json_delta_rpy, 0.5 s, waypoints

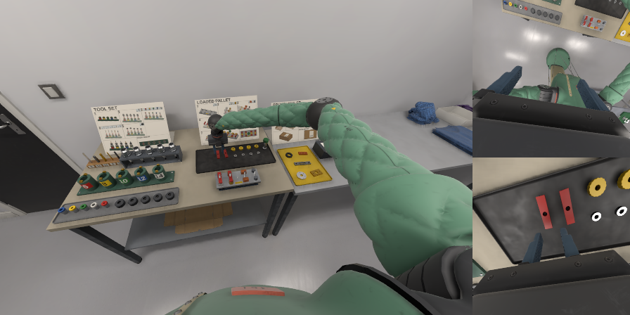R 868 -33 64, -1 0 -100, 1 -100 0, 36. L 419 263 870, 0 0 -100, 0 -100 0, 110. Base. Head -10 45. Camera 143 -11 739, 69 -12 -71, -17 -98 0

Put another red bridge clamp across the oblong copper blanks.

{"right": {"position": {"x": 31.2, "y": 5.8, "z": -7.2}, "rotation": {"roll": 0.0, "pitch": -0.5, "yaw": 0.0}}, "left": {"position": {"x": -0.4, "y": -0.5, "z": 0.0}}, "base": {"forward": 0.1, "left": 0.1, "turn_left": 0.0}}
